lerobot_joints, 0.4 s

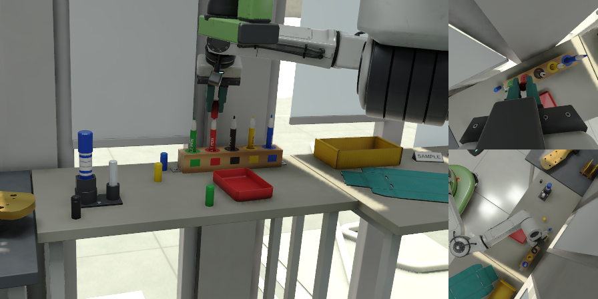R joints 50 86 -87 107 63 -89 79, 944 -74 156, 38 -17 -91, -39 -92 0, 16. Torso joints 317. Camera -99 500 420, 83 -48 -30, -48 -87 7
{"j1.pos": 49.6, "j2.pos": 86.3, "j3.pos": -87.3, "j4.pos": 106.5, "j5.pos": 63.1, "j6.pos": -89.3, "j7.pos": 79.2, "grip.pos": 17, "t1.pos": 316.6}

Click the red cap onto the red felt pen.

{"j1.pos": 49.8, "j2.pos": 83.7, "j3.pos": -89.5, "j4.pos": 106.4, "j5.pos": 60.0, "j6.pos": -87.9, "j7.pos": 79.5, "grip.pos": 0, "t1.pos": 316.6}
